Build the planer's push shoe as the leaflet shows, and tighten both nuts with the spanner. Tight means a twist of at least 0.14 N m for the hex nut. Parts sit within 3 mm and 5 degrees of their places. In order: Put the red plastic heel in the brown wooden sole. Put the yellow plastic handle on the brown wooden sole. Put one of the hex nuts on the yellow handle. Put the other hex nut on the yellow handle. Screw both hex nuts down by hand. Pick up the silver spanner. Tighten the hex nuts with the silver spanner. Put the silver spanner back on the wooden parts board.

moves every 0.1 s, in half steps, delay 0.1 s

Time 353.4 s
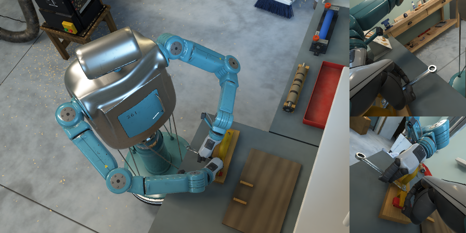C557 R487859397509599510564486575000t517541605i520551607m507545563e400801371 L474861418481597511548499588002t518466606i518442609m506456564e508819503

hold
L503500503500506500500
L506500506500514500500
L507500510500516500500
L507502510500516500500
L507502510500516500500
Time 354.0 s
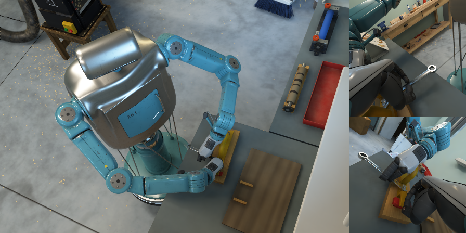C557 R487859397509599510564486575000t517541605i520551607m507545563e400801371 L475861420482597513555499583002t518466606i518442609m506456564e509818503

L507500507500514500500t499499499i501505497
L506500506500510500500
hold
hold
hold
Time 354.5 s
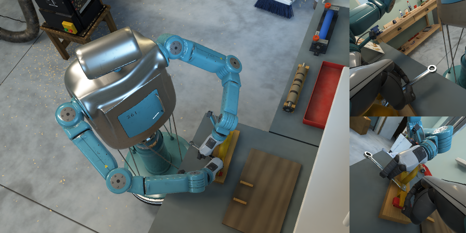C557 R487859397509599510564486575000t517541605i520551607m507545563e400801371 L476861421483597515563499578002t517466606i518442609m506456564e509817502

L504500504500506500500
L507500507500514500500
L508500509501516501500
L508500509501516501500
L511502509500516500500
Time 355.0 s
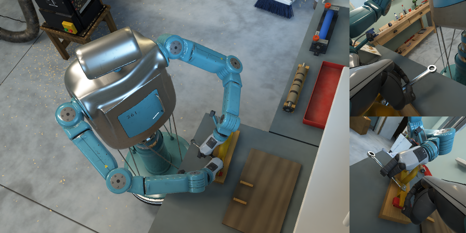C557 R487859397509599510564486575000t517541605i520551607m507545563e400801371 L477860423484597517571499571002t517466606i518442609m506456564e510817500

L511502509500516500500
L506500506500510500500
L503500503
hold
hold
L499502499500496500500
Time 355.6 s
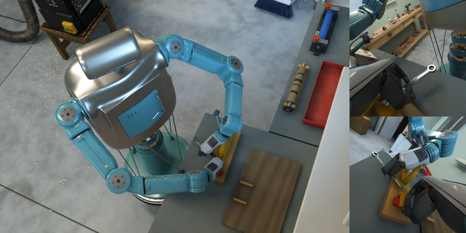C557 R488859397509599510564486575000t517541605i520551607m507545563e401801371 L478861424486597518576499565002t517466606i518442609m506456564e510816499

L497502497500490500500
L496500496500488500500
L494500494500488500500
L492500497500492500500
L492500503
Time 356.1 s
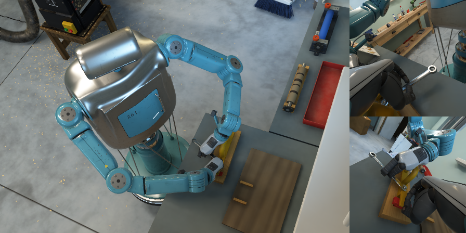C557 R488859397509599510564486575000t517541605i520551607m507545563e401801371 L477861423484597516570499572002t517466606i518443609m506456564e510817501

L487500507
L484500507
L487502507
L489502506
hold
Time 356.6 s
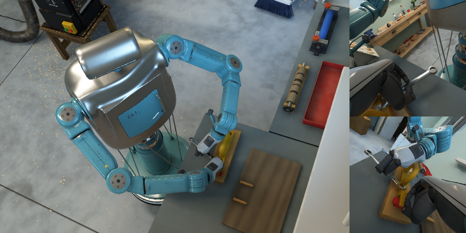C557 R488859397509599510564486575000t517541605i520551607m507545563e401801371 L473861425484597516570499572002t517466606i518443608m506456564e509817502

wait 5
L501500499
hold
hold
R499506499
R497496497500502500500t501501500i500499499m500499502
R494480494501504499500t500494501i499507500m500500506
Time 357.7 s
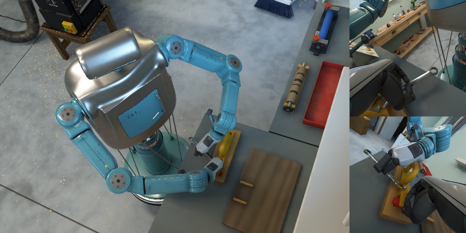C557 R487858397509599510564486575000t517541605i520551607m507545563e400801370 L473861425484597516570499572002t517466606i518443608m506456564e509817502

R492464491501508499500t500489501i498513500m500499510 L500498500
R485458484503514497500i498512500 L499496501
R477462477504522496500t500493501 L497492503
R469464469506528494500e437482456 L493484501
R462466464506534494500m500500501 L492476497500498500500
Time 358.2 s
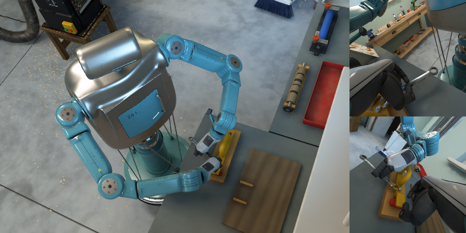C557 R483849393513599511574483565009t517530606i518564607m507544573e389797361 L473860425484597516570499572002t517466606i518443608m506456564e510817503

R459468464507536493500 L496468484501490499500
R459468464506536492500 L502462467503484500500
R459468464506536492500 L512462443501476501500t501498498
R459468464506536492500 L524464425500466500500
R461468463504536490500 L537468415501460499500
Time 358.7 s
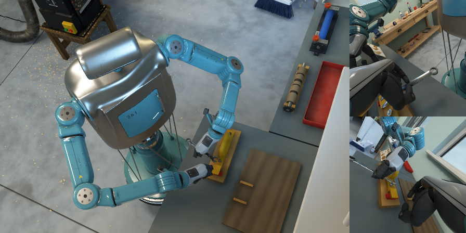C557 R473840383524597509589474537009t517530607i518564607m507544574e369793353 L473850416482597515558498581002t517466606i518443608m506456564e510816494

R462468464503536492500 L547472414501454499500
R462468464503534492500 L558480420501450499500
R463472466503534492500 L568484424501446499500
R468474470501532493500 L575488431500444500500
R472476474500528494500 L578494437500444500500
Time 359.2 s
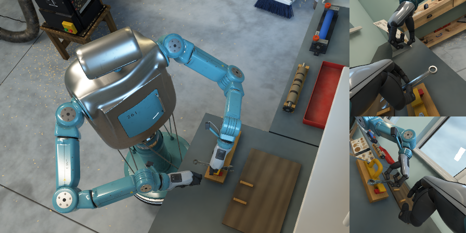C557 R463832374534594502594466506009t517530607i518564607m507544574e352795353 L488844394477597508517496599002t517466606i518443608m506456564e510814482

R479482482500520494500 L585500444501444499500
R486490489500512497500 L591502449501442499500
R494496494 L595508459501440499500
L596514466501442499500t501498498i501503498
L598518476500444500500
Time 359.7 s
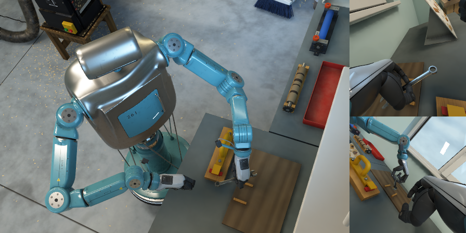C557 R459828370537593497593463494009t517530607i518564607m507544574e348796354 L511845380475597497464494593002t517466606i518443608m506456564e509812474

L599520483500446500500e500488480
L602526492501446499500
L600530499501448499500
L598534510500452500500
L595536519500456500500
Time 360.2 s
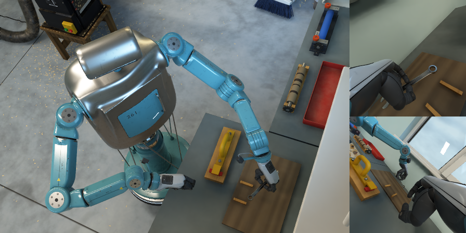C557 R459828370537593498593463494009t517530607i518564607m507544574e348796354 L538851376478597486425492565002t518466606i519443608m506456564e508809468

L588540526500462500500
L576542529501468499500
L556538523501476499500
L537532517501484499500
L518522510
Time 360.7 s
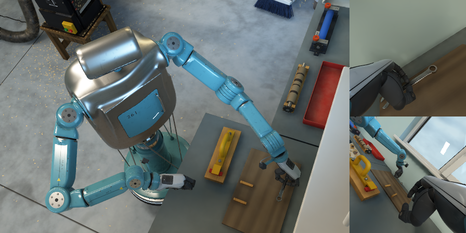C557 R459828370537593498593463494009t517530607i518564607m507544574e348796354 L557861381481596481409491541002t518466606i519443608m506456564e507807464

L507512504
hold
hold
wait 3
L499500501
Li500503499
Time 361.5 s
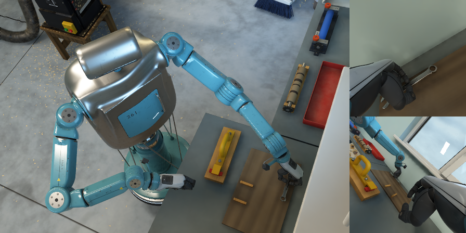C557 R459828370537593498593463494009t517530607i518564607m507544574e348796354 L559863382483597481408491539002t518466606i519443608m506456564e507807464

hold
hold
L501504501501502499500
L501508501503504497500
L500512500504504499500
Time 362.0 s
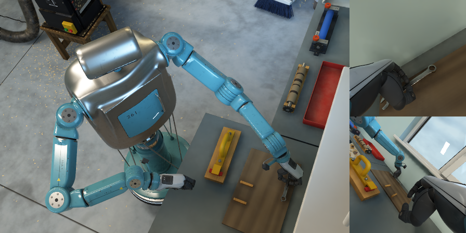C557 R459828370537593498593463494009t517530607i518564607m507544574e348796354 L559864383483597482409492540002t518466606i518443608m506456564e507807463

L500514500504504499500
L500512500
L500506500501500499500
L500502500
hold
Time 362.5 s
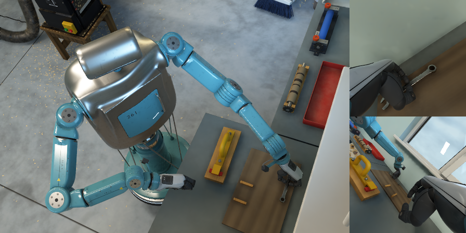C557 R459828370537593498593463494009t517530607i518564607m507544574e348796354 L559867383484597485409492542002t518466606i518443608m506456564e506807462

hold
Lt500498499i500502499
Lt500499500i500501500
Lt500501500i500499500
Lt500502500
Lt500503501i500498500
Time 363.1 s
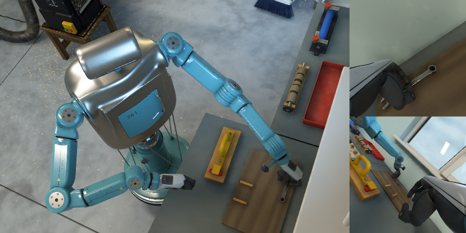C557 R459828370537593498593463494009t517530607i518564607m507544574e348796354 L559867383484598485409492541003t517467606i518442608m506456564e506807462

Lt500503500i499495500m500500501
Lt500506500i499492500m500501505
Lt500504499i499493499m500500506
Lm500500506
Lm500500505
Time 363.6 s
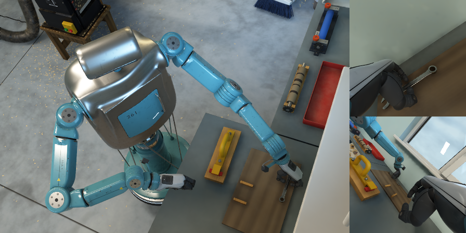C557 R459828370537593498593463494009t517530607i518564607m507544574e348796354 L559867383484598485409492541013t517473606i517434608m506456569e506807462

Lm500501504
hold
Lm500500502
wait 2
L500498500
L500494500
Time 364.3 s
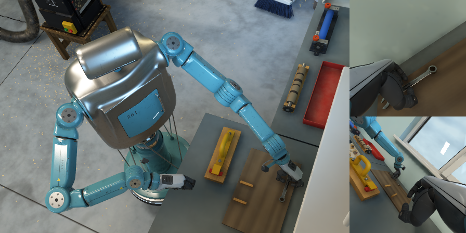C557 R459828370537593498593463494009t517530607i518564607m507544574e348796354 L559867383484598485409492541013t517473606i517433608m506457574e506807462

L500484500
L499474501499500499500
L496464501499502493500
L493456501499506484500
L490450504499508476500
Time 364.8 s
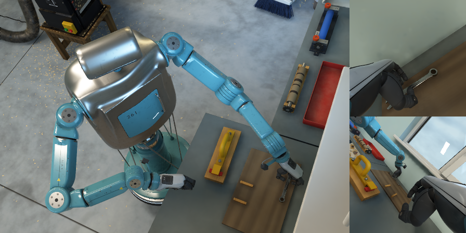C557 R459828370537593498593463494009t517530607i518564607m507544574e348796354 L558860383488598484410495542013t517473606i517433608m506457574e508808467

L484448504499508470500e514512545
L482450504497510466500
L484450504497510466500
L484452504499510467500
L484454504497510469500
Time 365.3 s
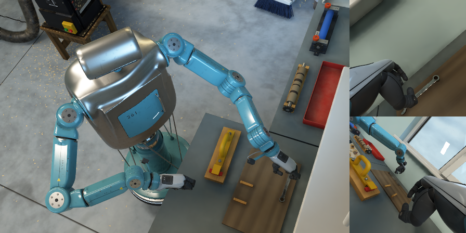C557 R459828370537593498593463494009t517530607i518564607m507544574e348797354 L556846384515597482416522550013t517473606i517433608m506457574e511811477

L487466504499508476500
L493478501499504484500
L497492500
hold
hold
